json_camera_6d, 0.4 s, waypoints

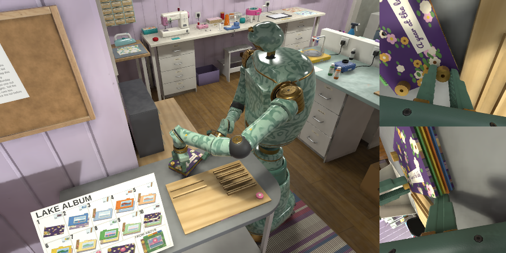R 79 167 1322, -59 80 -11, 45 44 78, 0. L -32 206 1237, 7 81 59, 30 54 -78, 20. Base. Camera 936, -7 -81 -59
{"right": {"position": [0.079, 0.167, 1.322], "rotation": [-0.672, -0.403, 0.621, 0.452, 0.440, 0.776], "gripper": 0.000}, "left": {"position": [-0.032, 0.206, 1.237], "rotation": [0.950, -0.237, 0.204, 0.303, 0.544, -0.783], "gripper": 0.020}, "base": [0.000, 0.000, 0.000]}

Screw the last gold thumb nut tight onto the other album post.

{"right": {"position": [0.079, 0.167, 1.322], "rotation": [-0.672, -0.403, 0.621, 0.452, 0.441, 0.775], "gripper": 0.000}, "left": {"position": [-0.031, 0.206, 1.237], "rotation": [0.858, 0.256, -0.446, -0.509, 0.539, -0.671], "gripper": 0.000}, "base": [0.000, 0.000, 0.001]}
